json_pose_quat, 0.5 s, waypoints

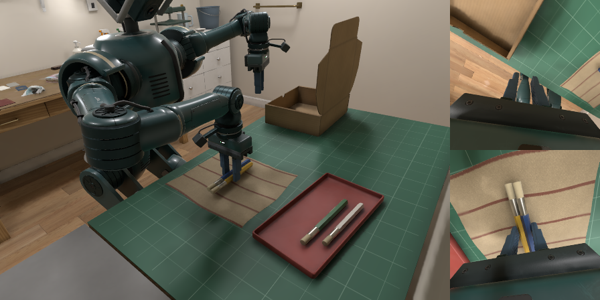R 363 -149 28, -1 0 -100, -93 36 1, 27. L 351 202 151, 1 0 -100, 0 -100 0, 26. Base. Camera 596 -752 468, -33 81 -49, 94 34 -6
{"right": {"position": [0.363, -0.149, 0.028], "rotation": [0.002, 0.564, -0.826, -0.003], "gripper": 0.027}, "left": {"position": [0.351, 0.202, 0.151], "rotation": [0.002, 1.000, 0.000, 0.005], "gripper": 0.026}, "base": [0.000, 0.000, 0.000]}

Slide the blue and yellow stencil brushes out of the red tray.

{"right": {"position": [0.363, -0.148, 0.014], "gripper": 0.040}}
